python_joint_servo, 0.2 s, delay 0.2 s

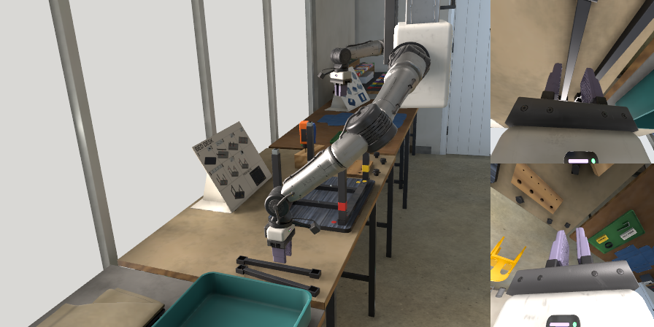R joints 58 89 -63 134 86 -87 -1, 330 -400 346, 0 0 -100, 72 -70 0, 16. L joints 36 72 -75 72 86 -51 -8, 382 617 54, 0 0 -100, 13 99 0, 34. Torso joints 469. Base. Camera 63 1776 754, 32 -89 -32, -95 -31 -8
right.servo_j([1.010, 1.550, -1.101, 2.338, 1.496, -1.511, -0.012])
right.gripper.move(0.016)
left.servo_j([0.633, 1.255, -1.306, 1.253, 1.496, -0.885, -0.144])
left.gripper.move(0.034)
torso.move(0.469)
base.move(0.000, 0.000, 0.000)

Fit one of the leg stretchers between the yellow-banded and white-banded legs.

right.servo_j([1.010, 1.549, -1.102, 2.338, 1.496, -1.511, -0.012])
left.servo_j([0.594, 1.168, -1.304, 1.127, 1.512, -0.837, -0.201])
